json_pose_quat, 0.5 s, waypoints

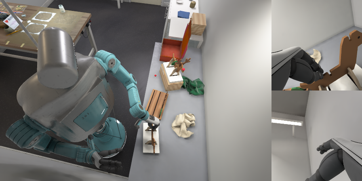R 389 -90 429, 72 69 4, 39 -45 80, 96, tips 15 -12 123, 21 106 124, 4 106 125. L 435 187 169, 18 -14 -97, -81 -58 -7, 0, tips 14 -42 124, 21 -51 126, 4 -50 124. Base. Camera 472 -92 1108, -28 42 -86, 82 58 1
{"right": {"position": [0.389, -0.090, 0.429], "rotation": [0.059, 0.457, 0.521, 0.719], "gripper": 0.096, "thumb": [0.015, -0.012, 0.123], "index": [0.021, 0.106, 0.124], "middle": [0.004, 0.106, 0.125]}, "left": {"position": [0.435, 0.187, 0.169], "rotation": [0.021, 0.881, -0.459, 0.115], "gripper": 0.000, "thumb": [0.014, -0.042, 0.124], "index": [0.021, -0.051, 0.126], "middle": [0.004, -0.050, 0.124]}, "base": [0.000, 0.000, 0.000]}

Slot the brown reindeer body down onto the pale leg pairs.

{"right": {"position": [0.389, -0.090, 0.428]}, "left": {"position": [0.447, 0.167, 0.176], "rotation": [0.022, 0.881, -0.459, 0.113], "thumb": [0.016, -0.058, 0.118], "index": [0.020, -0.039, 0.121], "middle": [0.005, -0.044, 0.122]}}
